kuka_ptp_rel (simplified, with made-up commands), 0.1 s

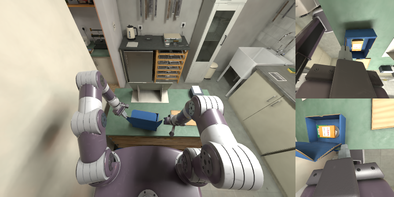R joints 3 -5 87 86 114 19 -114, 373 -139 1037, 34 28 -90, 4 -96 -28, 0. L joints 9 50 8 103 32 34 26, 421 180 1051, -13 -32 -94, 90 -44 2, 2. Torso joints 927. Base. Head 0 52. Camera 18 0 1796, 62 0 -79, 0 -100 0

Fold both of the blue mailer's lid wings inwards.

R: PTP_REL {A1 -1.70, A2 0.34, A3 -0.90, A4 0.89, A5 4.77, A6 -0.05, A7 -2.77}
L: PTP_REL {A1 0.02, A2 -0.52, A3 0.44, A4 -0.16, A5 -0.18, A6 0.21, A7 0.19}
L: GRIP(0.3)
SET_torso({t1 -1.8})
